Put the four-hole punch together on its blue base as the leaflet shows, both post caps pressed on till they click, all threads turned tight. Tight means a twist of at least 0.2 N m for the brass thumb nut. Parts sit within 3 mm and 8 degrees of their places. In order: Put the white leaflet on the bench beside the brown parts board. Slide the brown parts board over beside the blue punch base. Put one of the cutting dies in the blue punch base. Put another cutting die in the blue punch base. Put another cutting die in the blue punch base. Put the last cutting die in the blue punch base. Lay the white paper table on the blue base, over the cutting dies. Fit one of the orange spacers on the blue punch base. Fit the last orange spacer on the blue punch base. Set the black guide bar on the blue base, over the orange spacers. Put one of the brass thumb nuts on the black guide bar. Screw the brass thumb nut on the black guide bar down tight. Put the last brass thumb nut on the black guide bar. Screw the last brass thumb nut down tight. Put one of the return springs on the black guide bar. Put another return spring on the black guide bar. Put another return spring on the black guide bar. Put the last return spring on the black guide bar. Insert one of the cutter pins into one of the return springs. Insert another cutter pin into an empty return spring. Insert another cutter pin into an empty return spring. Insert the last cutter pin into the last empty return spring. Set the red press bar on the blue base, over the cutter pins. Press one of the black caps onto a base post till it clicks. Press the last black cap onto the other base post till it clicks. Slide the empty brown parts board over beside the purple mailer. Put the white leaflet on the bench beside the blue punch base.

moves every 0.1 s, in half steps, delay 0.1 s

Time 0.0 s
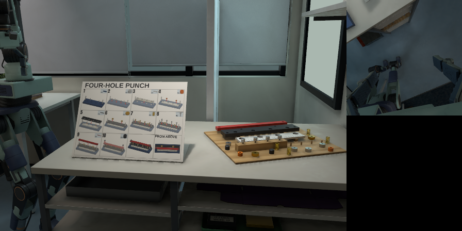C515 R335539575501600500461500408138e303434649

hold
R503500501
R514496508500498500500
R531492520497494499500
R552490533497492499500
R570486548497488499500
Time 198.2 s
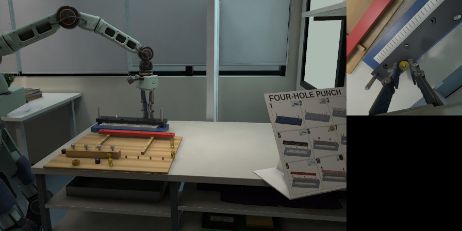C515 R470590617500600501428499569025e394482595

hold
R502500499499502498510
hold
hold
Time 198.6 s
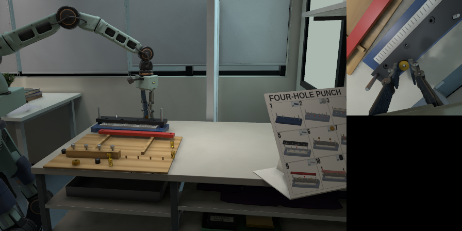C515 R470590617500600501429499570025e394482595

hold
R498500501
hold
hold
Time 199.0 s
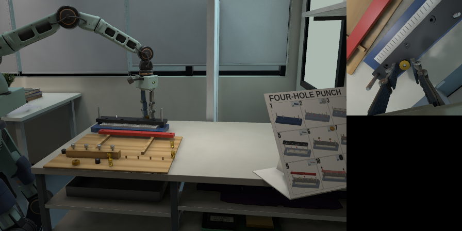C515 R470590617501600501429500571035e394482595

R499484498
R496468495
R486454475
R474452450
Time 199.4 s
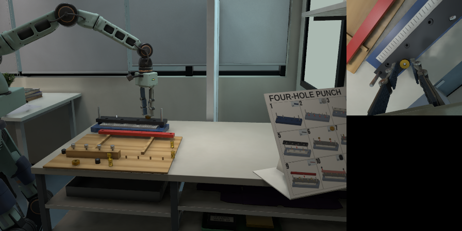C515 R470586616501600501429500570035e393479595

R461458423
R448470404501502502505
R441482394
R444492395
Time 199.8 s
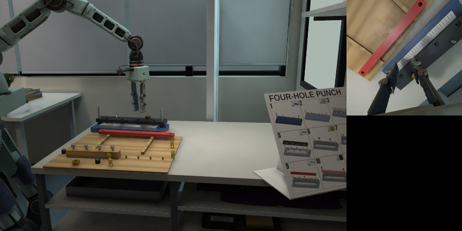C515 R460577598501600501430500571039e386465587

R443498393499500503500
R443500393
R443502393499502503500e473470446
R441506394
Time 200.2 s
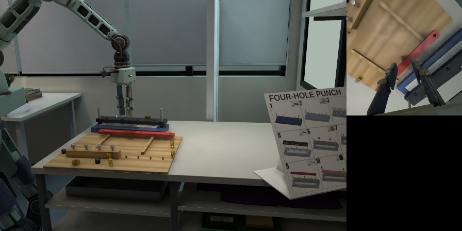C515 R448577575501600501430500571040e379455577

R442510396
R444512395
R444514395500502500500
R443516393
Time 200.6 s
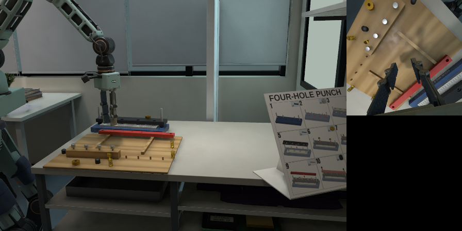C515 R437579552501600501430500572040e374451565

R442520396
R444522395499502503500
R446526399
R447530403
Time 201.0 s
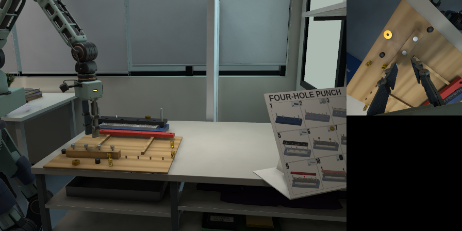C515 R426583532501600501431500573040e370450554

R455534417e493514445
R464534435
R478528459
R491522482
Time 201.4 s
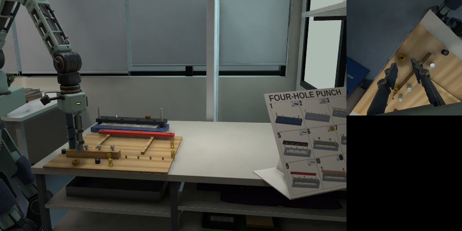C515 R416591512500600501431499573040e369453542

R498512494
hold
hold
R500500500
R500500500500502500500
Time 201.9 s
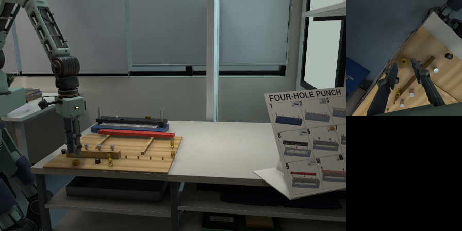C515 R415593511500600501431500573040e370455540

hold
hold
R500506500
R502516499501500497500
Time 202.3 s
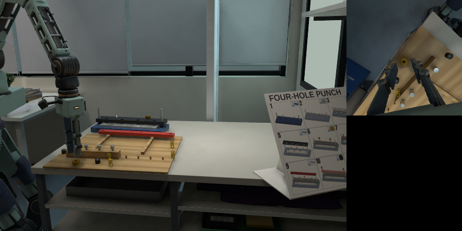C515 R415593511500600501432500573040e370455540

R502526499
R500530500
R500528500
R500522500
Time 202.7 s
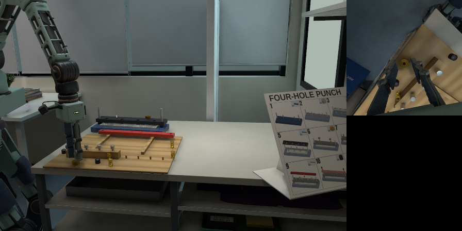C515 R415597510501600501432500573040e372457538

R500514500
R500508500
hold
R500502500
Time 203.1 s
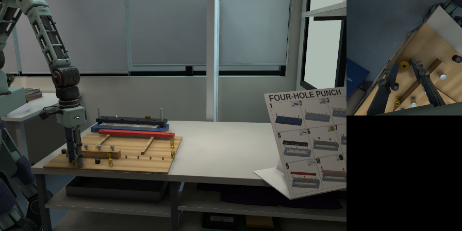C515 R416601511501600501432500573040e374460537

R500500500500500500460
hold
hold
hold
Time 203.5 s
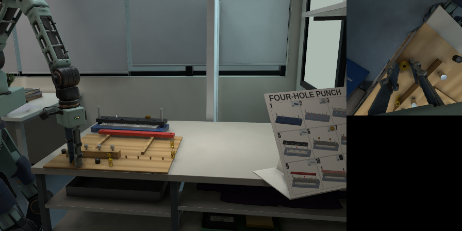C515 R416602510501600501432500573026e374460537

hold
hold
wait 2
R500484500
R501464502
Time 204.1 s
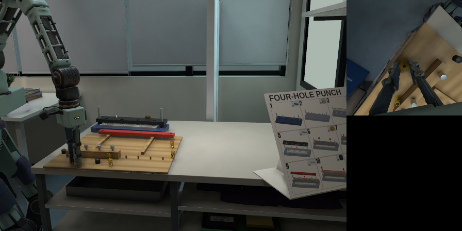C515 R415602510501600501432500573025e374460537

R502442510
R502432523501498502500
R508434555
R513444589500496500500
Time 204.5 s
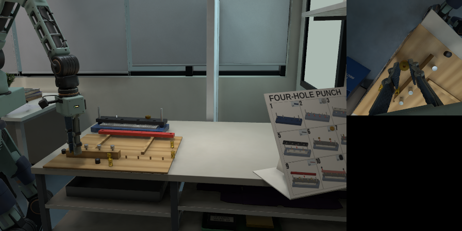C515 R416591513501600501432500573025e369453542

R517458609498494501500e481466561
R518468618500494500500
R519476619501494502500
R519482619501494502500
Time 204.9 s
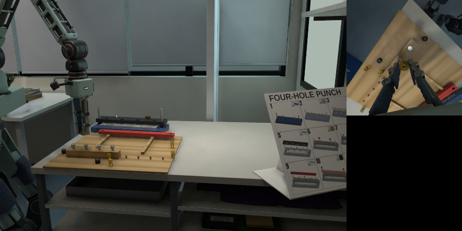C515 R419581535501600500429501571025e364445556

R519486619502496499500
R517488620502496499500
R517492620502494499500
R520494623500494500500
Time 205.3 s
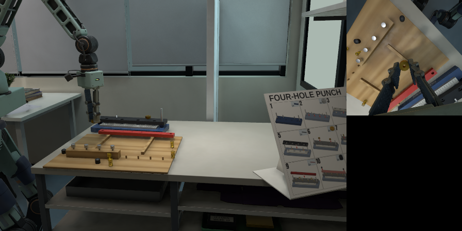C515 R422577561501600500427500568025e363443568

R519498621500494500500e510508543
R520500623503494501500
R519502619502494499500
R518506622502496499500
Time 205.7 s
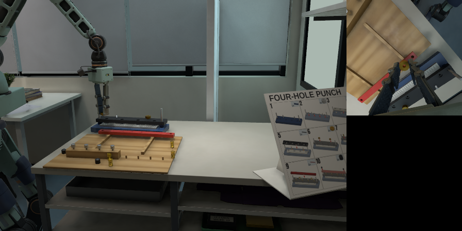C515 R426577588500600500423500564025e365444579

R518510622502496499500
R518516618502494499500
R516522601
R512526579500496500500
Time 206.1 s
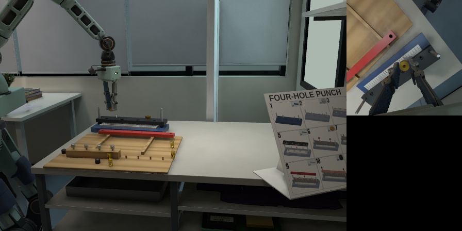C515 R429579614500600501421500561025e369449591

R509524550
R505520524
R501512508
hold
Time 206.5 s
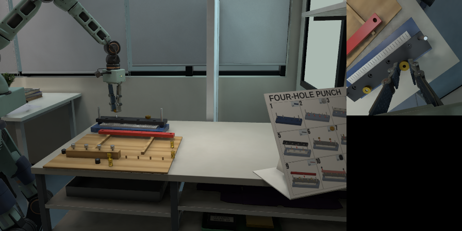C515 R431584626500600500420499560025e373455598

hold
hold
hold
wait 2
R502504499
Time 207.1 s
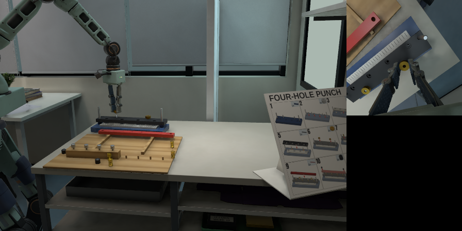C515 R431584627500600501420499560025e373455599

R502508499
R502508499
R502506499
R500508500
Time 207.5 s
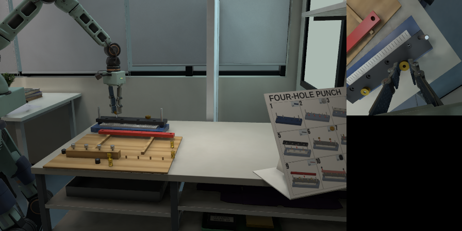C515 R431586626500600501420499560025e374456599

R500510500
R500508500
hold
hold
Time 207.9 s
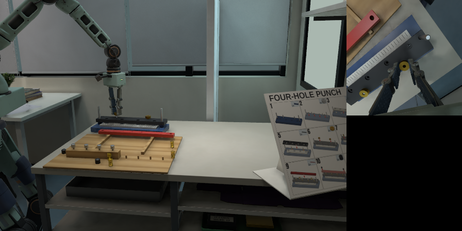C515 R431587626500600501420499560025e374457599

hold
hold
R500502500
R500506500e504502494
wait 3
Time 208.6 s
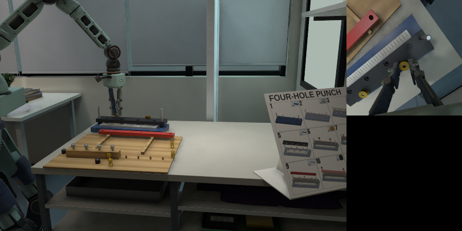C515 R431588626500600501420500560025e375457599

R502498499500520500500
R502498499500540500500
R502498499500548500500e483500534
R502498499500546500500e480502542
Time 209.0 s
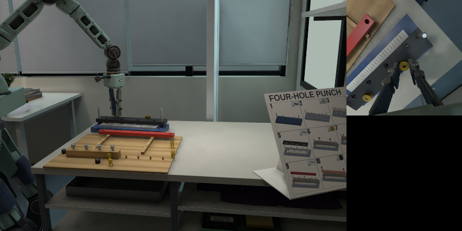C515 R431589626500600501430499571025e374457600

R502498499499530498500
hold
hold
R502498499500500500500
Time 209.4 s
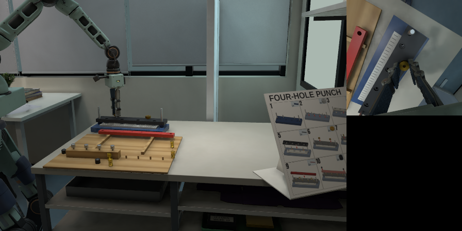C515 R431589627500600501447499585025e372457605

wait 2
R502498499500500500511
hold
R502498499
hold
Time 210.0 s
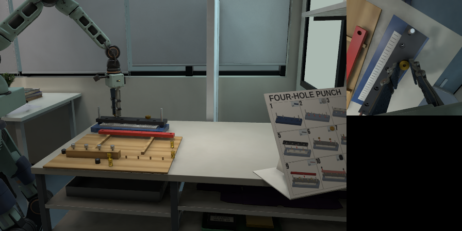C515 R431588626500600501447499585034e372457605

R500500500500496500500
R500500500500472500500e495500508
R500500500499444498500
R498502501499418498500
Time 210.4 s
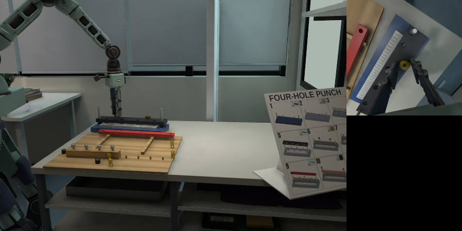C515 R431588626500600501444499583036e372457606

R500500500500400500500
R500500500500394500500
R500500500500392500500
R497500499499390498500
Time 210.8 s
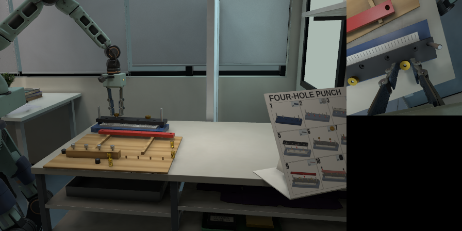C515 R431588626501600501402500522036e374457601

R500500500499390498500
R500500500500392500500
R500500500498392501500
R500500500500390500500e518506459
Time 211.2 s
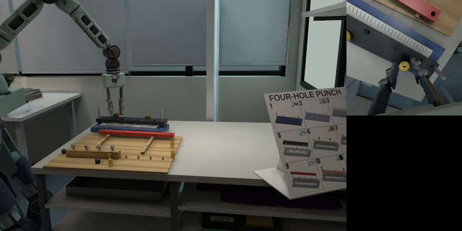C515 R431588626501600501418502443036e377457594

R500500500500392500500
R501500497500390500500
R500500500500390500500
R501502502500390500500
